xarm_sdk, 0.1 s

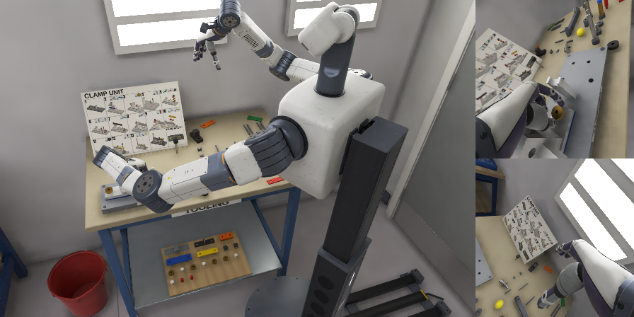R 592 -73 462, 0 0 -100, 100 0 0, 96, tips 15 -12 123, 21 106 124, 4 106 125, -13 107 122, -28 104 102. L 633 273 61, 0 -2 -100, -27 96 -2, 6, tips -2 -31 124, 32 -60 126, 7 -44 69, -10 -42 62, -22 -40 56. Base. Camera -319 777 1015, 51 -58 -63, -74 -67 2
right.set_servo_cartesian([591.6, -73.4, 461.5, -180.0, 0.0, 90.0])
right.set_gripper_position(850)
right.move_thumb(14.9, -12.0, 123.1)
right.move_index(21.1, 105.6, 124.2)
right.move_middle(3.9, 106.3, 125.3)
right.move_ring(-12.5, 106.7, 121.6)
right.move_little(-28.1, 104.4, 102.2)
left.set_servo_cartesian([633.4, 273.3, 61.2, -178.9, -0.5, -164.5])
left.set_gripper_position(51)
left.move_thumb(-2.1, -31.5, 124.3)
left.move_index(32.1, -60.0, 125.5)
left.move_middle(6.7, -44.4, 69.5)
left.move_ring(-10.1, -41.9, 61.6)
left.move_little(-21.7, -40.4, 56.0)
base.move(0.0, 0.0, 0.0)

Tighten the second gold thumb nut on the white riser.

right.set_servo_cartesian([591.9, -73.4, 461.7, -180.0, 0.0, 90.0])
left.set_servo_cartesian([633.4, 273.2, 61.2, -178.9, -0.5, -164.5])
left.set_gripper_position(144)
left.move_thumb(7.6, -23.4, 124.3)
left.move_index(22.9, -67.7, 125.6)
left.move_middle(6.6, -44.6, 68.9)
left.move_little(-21.0, -40.5, 55.2)
base.move(0.0, -0.1, 0.0)
